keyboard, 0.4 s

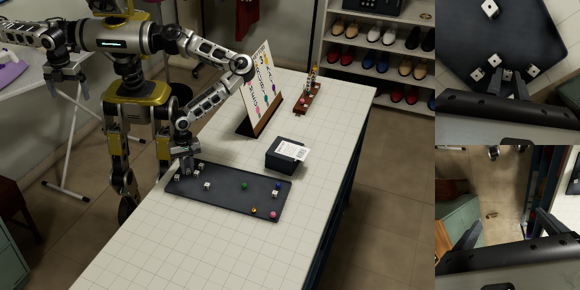R -536 781 1222, 0 100 0, 98 0 -18, 110. L -153 1090 1161, 5 99 -16, -96 0 -29, 23. Base. Camera 1113, -2 64 77, 100 4 0

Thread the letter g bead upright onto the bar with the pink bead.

L> f2 x13
